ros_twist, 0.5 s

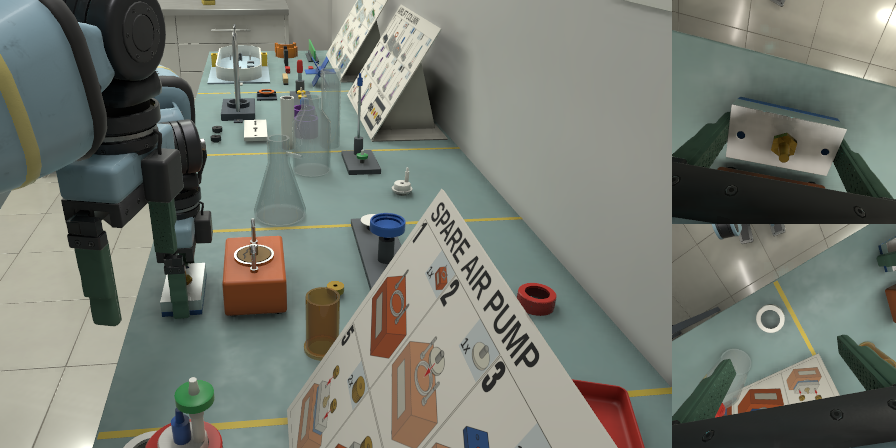R 456 63 208, 0 0 -100, 0 100 0, 110. L 379 328 15, 0 0 -100, -27 96 0, 100. Base. Camera 695 -375 494, -13 88 -45, 99 15 2

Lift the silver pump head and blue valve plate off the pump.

right_twist: {linear: {x: 0.000, y: 0.000, z: 0.000}, angular: {x: 0.00, y: 0.00, z: 0.00}}
right_gripper: {position: 0.110}
left_twist: {linear: {x: 0.000, y: 0.000, z: -0.006}, angular: {x: 0.00, y: 0.00, z: 0.00}}
left_gripper: {position: 0.110}
cmd_vel: {linear: {x: 0.000, y: 0.000}, angular: {z: 0.000}}
